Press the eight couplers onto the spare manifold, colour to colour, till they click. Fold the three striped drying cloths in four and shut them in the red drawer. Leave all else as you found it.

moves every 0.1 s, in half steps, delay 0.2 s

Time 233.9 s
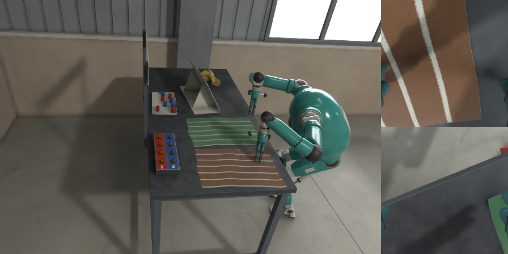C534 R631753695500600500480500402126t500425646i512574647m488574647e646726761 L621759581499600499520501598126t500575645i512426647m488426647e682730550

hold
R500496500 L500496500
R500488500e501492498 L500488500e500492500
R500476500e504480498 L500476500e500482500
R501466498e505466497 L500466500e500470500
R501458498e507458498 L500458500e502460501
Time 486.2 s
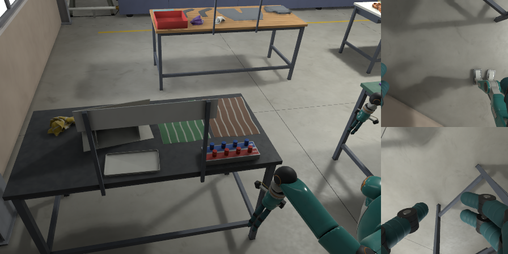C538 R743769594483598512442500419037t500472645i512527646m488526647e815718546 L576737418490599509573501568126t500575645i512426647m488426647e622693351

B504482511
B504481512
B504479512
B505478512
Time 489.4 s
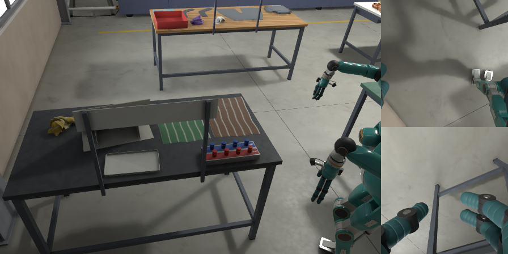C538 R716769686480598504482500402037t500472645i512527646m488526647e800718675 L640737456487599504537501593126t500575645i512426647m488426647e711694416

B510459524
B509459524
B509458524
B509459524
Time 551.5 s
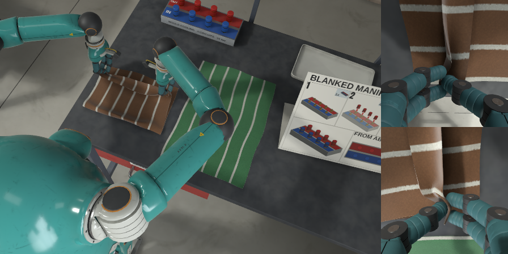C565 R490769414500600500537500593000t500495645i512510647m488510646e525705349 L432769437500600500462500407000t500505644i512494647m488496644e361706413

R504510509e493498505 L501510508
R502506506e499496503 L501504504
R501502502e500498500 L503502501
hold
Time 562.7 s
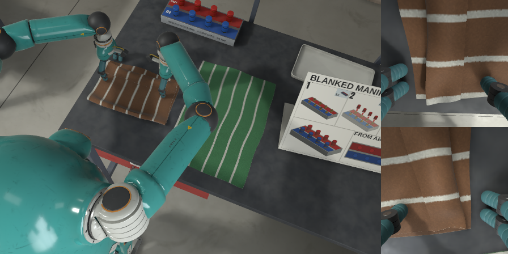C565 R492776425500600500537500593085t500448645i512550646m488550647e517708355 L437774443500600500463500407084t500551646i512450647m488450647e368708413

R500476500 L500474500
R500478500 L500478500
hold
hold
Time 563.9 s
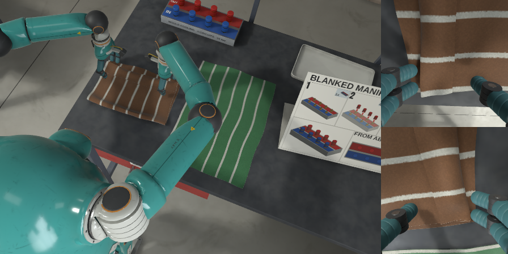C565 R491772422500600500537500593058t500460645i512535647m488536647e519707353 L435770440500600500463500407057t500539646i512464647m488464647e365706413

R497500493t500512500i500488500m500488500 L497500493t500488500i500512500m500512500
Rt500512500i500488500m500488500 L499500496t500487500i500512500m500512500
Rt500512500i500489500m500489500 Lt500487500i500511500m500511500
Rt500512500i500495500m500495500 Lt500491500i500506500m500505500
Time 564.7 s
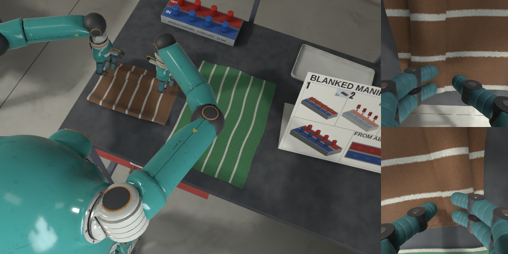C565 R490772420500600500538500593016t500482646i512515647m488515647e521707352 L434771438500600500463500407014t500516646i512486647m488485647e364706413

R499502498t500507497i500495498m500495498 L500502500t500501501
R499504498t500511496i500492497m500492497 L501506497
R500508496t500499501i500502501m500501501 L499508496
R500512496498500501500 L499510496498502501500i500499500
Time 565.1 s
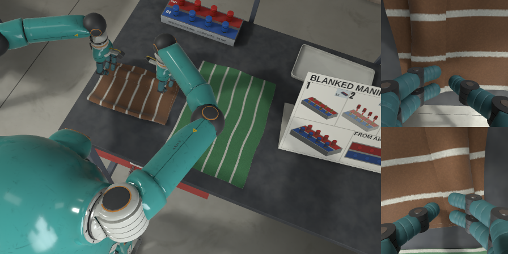C565 R490772420500600500537500593004t500489643i512510645m488510645e521707352 L435771438500600500463500407010t500514645i512487647m488487646e364706413

R498512494 L499510496
R496510495 L500512494
R499508496i500501500m500501500 L499510496
R501506497 L499506496
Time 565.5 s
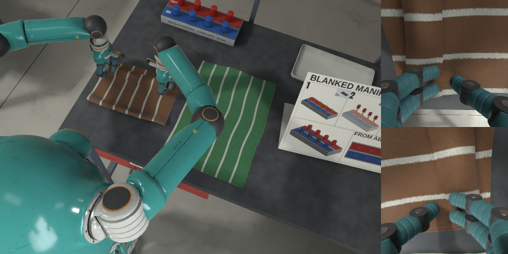C565 R490774419500600499538501593011t500485645i512514647m488513647e521708351 L434773437500600499462499407011t500515645i512486647m488486647e364707413

hold
R500504500
hold
Rm500501500
L500502500
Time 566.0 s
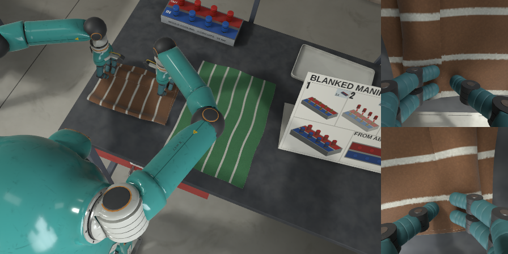C565 R490775419500600500538500593011t500485645i512514646m488514646e521709351 L434774436500600500462500407011t500515645i512486647m488486646e364708413

hold
Rm500501501 Lm500499500
L500502500
hold
hold
Rm500502501 L500502500m500499501
R500502500
Ri500501501 Li500499500
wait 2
R501502504t500491500i500510500m500511501 L501504504t500509500i500490500m500489501
R504502511t500483500i500521500m500523500 L505502513t500517500i500479500m500478500
R507502519t500476500i500533498m500534499 L507502519t500524500i500468499m500466499
R508502520t500473500i500541496m500542496 L508502520t500527500i500460497m500458497
R508502520t500478500i500539494m500540494 L508504520t500522500i500462495m500460495
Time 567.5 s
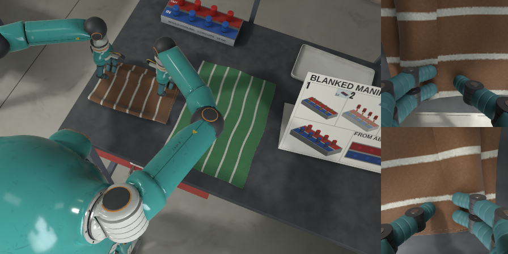C565 R490775420500600500537500593033t500474646i512525647m488525646e520708352 L435774438500600500462500407033t500526646i512475646m488476646e365708413

R508502520i500529494m500531494 L508502520i500471494m500468494
R508500520i500506500 L508500520m500481496
R508500520i500489504m500492503 L510500520i500506502m500497500
R504502516i500484505m500482505 L508502516t500497500i500512505m500510505
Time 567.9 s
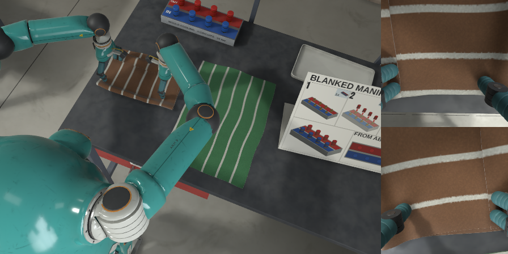C565 R492775424500600499538501593101t500450646i512567641m488568641e517709355 L436774442500600499462499407100t500550646i512434642m488433642e369708413

Rm500481505 L503502507t500488500i500519506m500521506
R500504500i500492502 Lt500477498i500523504m500528505
Ri500494501m500493502 Lt500468494i500529501m500533501
Rm500494502 Li500523499m500526500
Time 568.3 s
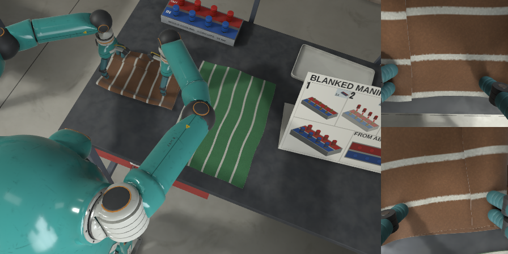C565 R493775427500600500537500593089t500448646i512553646m488555645e515708356 L437774445500600500462500407084t500544646i512444646m488441646e371707412

Rm500494502 Lt500524502i500500499m500501500
Rm500494501 Lt500531504i500482500m500485500
Rm500494501 Li500477500m500480500
Rm500494500 Li500480499m500481499
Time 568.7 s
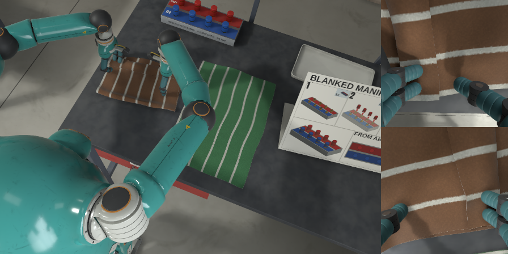C565 R493775427500600501537499593085t500448646i512549647m488552647e515708356 L438774445500600500462500407051t500533645i512464646m488463646e370707412

Rm500494500 Li500487498m500487499
Rm500494500 Lm500492499
Lm500497500
Ri500501501 Li500502500m500500501
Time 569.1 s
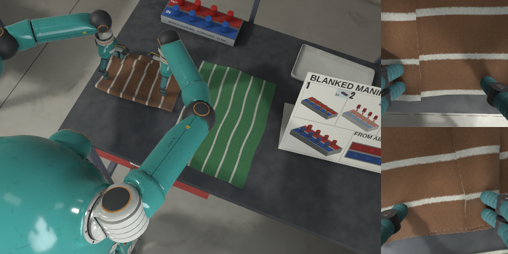C565 R493775427500600501537499593084t500448646i512549647m488550646e515708356 L437774444500600500462500407091t500551646i512443646m488443646e370708412

R499504498t500503500i500496500m500493500 Lt500497500i500506501m500503501
R499496498t500512500i500488500m500487500 L500494500t500491500i500515501m500514501
R499486498i500489500m500487500 L500484500t500492500i500515501
R500470494t500510500i500488500m500488500 L499470496t500495500i500514501m500513501
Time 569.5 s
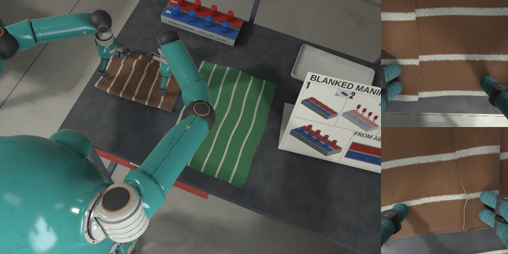C565 R493775427500600500537500593076t500452646i512546647m488545646e515708356 L437774444500600500462500407085t500548646i512447646m488445646e370707413

R497460488t500505500i500490500m500495500 L496462491t500498500i500513500m500512500
R494464479t500508500i500495500m500495500 L493466483t500498500i500512500m500512500
R490474470t500504500i500495500m500495500 L490476476t500496500i500510500m500512500
R487478462t500505500m500496500 L489482472t500493500i500505500m500505500
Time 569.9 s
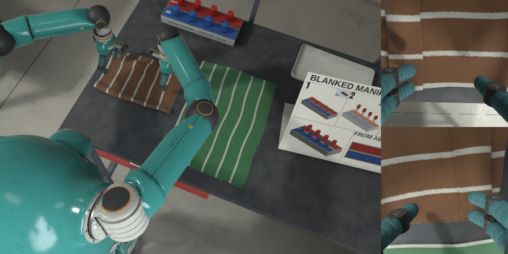C565 R492768424500600500537500593054t500462646i512533647m488535646e518705354 L437767443500600500462500407064t500543646i512463646m488461647e368704413

R486480458t500503499i500496499 L487482468t500490500i500503500m500505500
R485482456t500511498i500491498m500493499 L487484467501498502500t500493499i500505499m500505499
R486482458t500503500i500498500m500498500 L486486469t500498500i500501500m500503500
R489484466t500500501i500502500m500501500 L490488474498500501500t500495499i500504499m500504499
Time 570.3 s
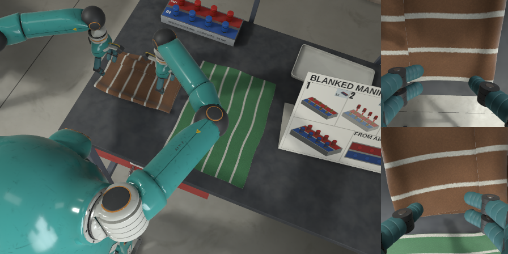C565 R489763415500600500538500593044t500469645i512529646m488530646e524704349 L434762436500600500463500407048t500534646i512469646m488468647e363702414

R492490475t500496501m500503501 L493492481t500485497i500510498m500511498
R496496484 L496496489t500497500i500501500m500502500
R498500494498498501500 Lt500502501i500496501m500497501
Lt500507502
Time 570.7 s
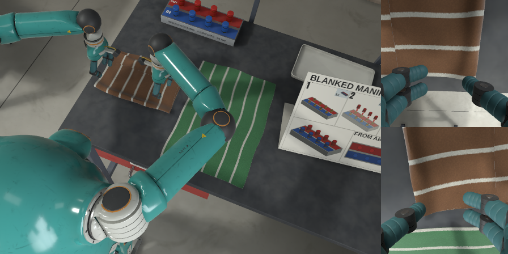C565 R487760410500600500538500593045t500469646i512530646m488531647e527703347 L432760432500600500463500407031t500525644i512476645m488476645e360701414

Li500496501
hold
hold
R502504495t500503499i500499500m500498499e503494497 L496506495t500497500i500502500m500502500
R502510488t500511497i500493499m500492498e508498493 L494512490t500492498i500506499m500506499
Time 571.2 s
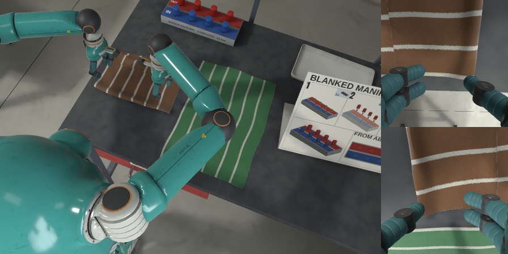C565 R487760410499600499537501593045t500468646i512530646m488531647e527703347 L432760431499600499463499407044t500531646i512470647m488470647e360701414

R503516480t500504499i500498500m500497499 L489516483t500496499i500503499m500503499
R502522473t500512497i500491498m500490498 L486522475t500501500i500501500m500501500
R504522473502502499500t500496502i500501501m500502501 L486522475502500499500t500503501m500498501
R504522473 L486522475
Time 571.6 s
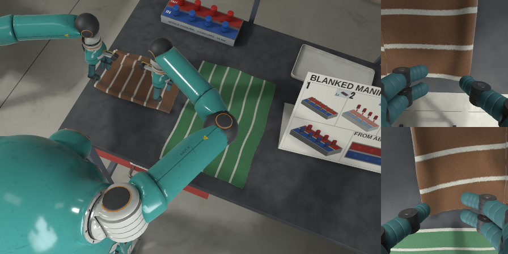C565 R488764406499600499537501593033t500476644i512526646m488526646e530704344 L430764428500600499463499407036t500527645i512473646m488474646e357702414

R505526474t500493502 L487522477m500499500
R505526479 L489526483
R501530487 L491528488
R500532494 L495528493
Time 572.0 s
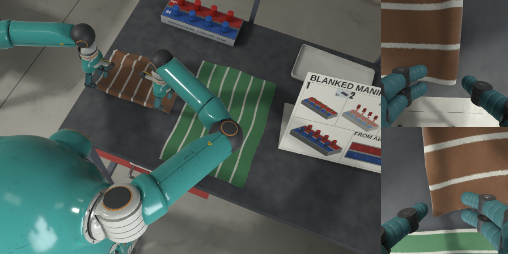C565 R488769400500600500538500593039t500471646i512527647m488528647e533706340 L428769423500600500463500407039t500529646i512472646m488472647e354705413

R500528496 L499524496
R499520498 L500518500
R498510501
L500502500
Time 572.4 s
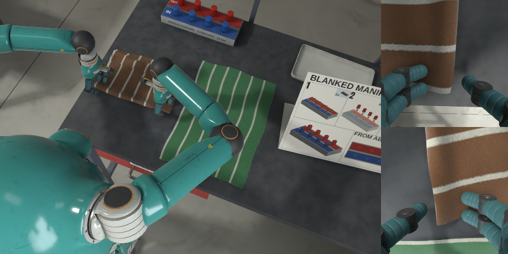C565 R488774399500600500537500593039t500471646i512527647m488528647e533709339 L427774422500600500463500407039t500529646i512472646m488472646e353708413

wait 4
Rt500505500i500495500m500495500 Lt500495500i500505500m500505500
hold
Rt500505500i500495500m500495500 Lt500495500
Rt500505500i500495500m500495500 Lt500495500i500505500m500505500
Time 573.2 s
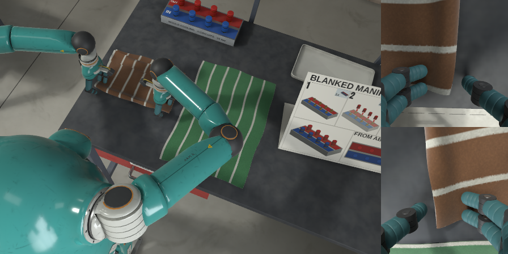C565 R488775399500600500537500593036t500473646i512526647m488526647e533709339 L427774422500600500463500407035t500527646i512474646m488474646e353708413

Rt500505500i500495500m500495500 Lt500495500i500505500m500505500
Rt500505500i500495500m500495500 Lt500495500
Rt500505500i500495500m500495500 Lt500495500i500505500m500505500
Rt500505500i500495500m500495500 Lt500495500i500505500m500505500
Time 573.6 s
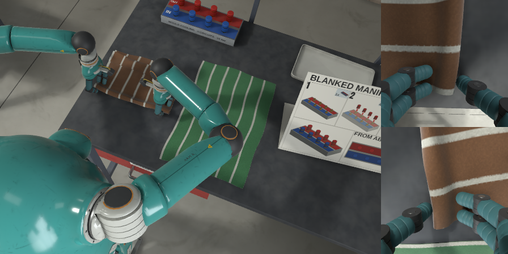C565 R488775399500600500537500593024t500479646i512520647m488521647e533709339 L427774422500600500463500407024t500521645i512480646m488479646e353708413

Rt500505500i500495500m500495500 Lt500495500m500505500
Rt500505500i500495500m500495500 Lt500495500i500505500m500505500
Rt500505500i500494500m500495500 Lt500495500i500505500m500505500
Rt500505500i500494500m500495500 Lt500495500i500505500m500505500
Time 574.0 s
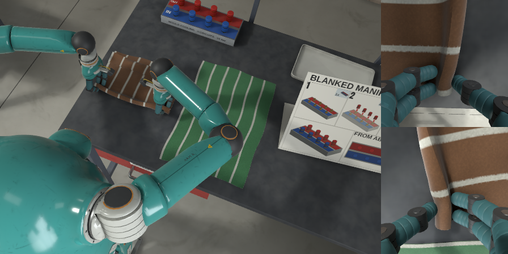C565 R488775399500600500537500593013t500485646i512514647m488515647e533709339 L427774422500600500463500407013t500515646i512485646m488484647e353708413

Rt500506500i500494500m500495500 Lt500494500i500505500m500506500
Rt500506500i500494500m500494500 Lt500494499i500505500m500506499
Rt500507499i500493499m500493499 Lt500495499i500505500m500507499
Rt500502499i500493499m500492499 L500502500t500498499i500506500m500507499
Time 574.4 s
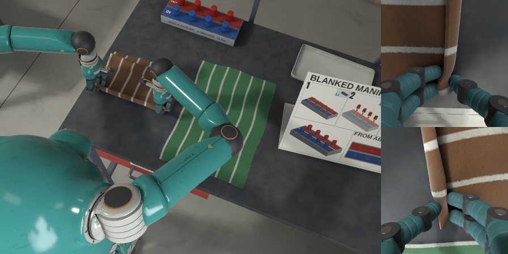C565 R488775399500600500537500593005t500488647i512509647m488512647e533709339 L427774422500600500463500407007t500512647i512489647m488487648e353708413

Ri500493499m500496498 Li500506499m500506499
R502502499t500507497i500496498m500494497 Lt500499499i500506499m500506499
Rt500511496i500495497m500493497 Li500506500m500506500
Rt500513496i500495497m500492497 Li500505500m500506500
